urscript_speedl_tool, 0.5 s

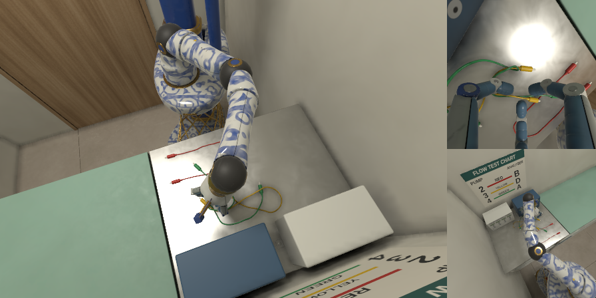R -62 667 156, -21 98 5, -45 -15 88, 27, tips 0 -23 132, 18 11 131, -18 11 132. Base. Camera 731, -4 90 43, 100 4 0

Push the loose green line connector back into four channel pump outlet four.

speedl(in_tool([-0.041, -0.011, -0.014, 0.21, 0.21, -1.36]), a=5)
rq_move(197)
set_thumb([0.000, 0.000, 0.000])
set_index([0.000, 0.000, 0.000])
set_middle([0.000, 0.000, 0.000])
set_base([0.000, 0.000, 0.000])
